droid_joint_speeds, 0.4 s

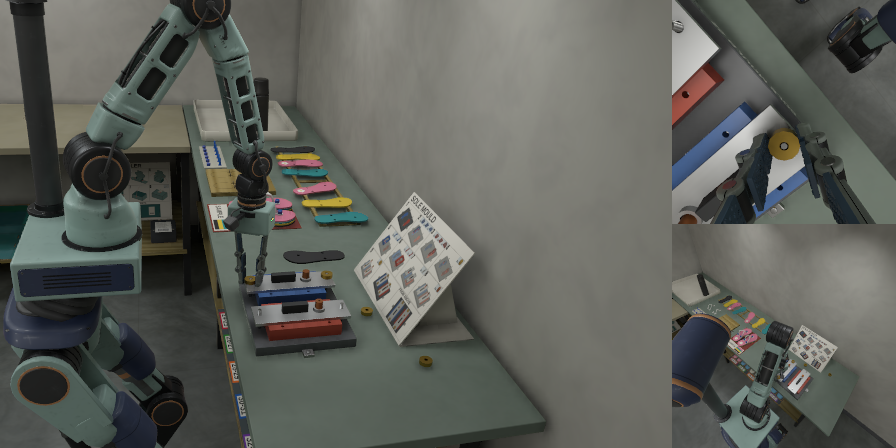R joints -14 29 3 137 -7 14 -40, 340 97 814, 1 0 -100, -90 44 -1, 27. Torso joints 352. Base. Camera 136 -1208 1559, 27 87 -41, 96 -26 8

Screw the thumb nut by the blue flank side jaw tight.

[0.09, 0.00, 0.10, 0.00, -0.18, 0.00, -0.24, 0.84, 0.000, 0.000, 0.000, 0.000]
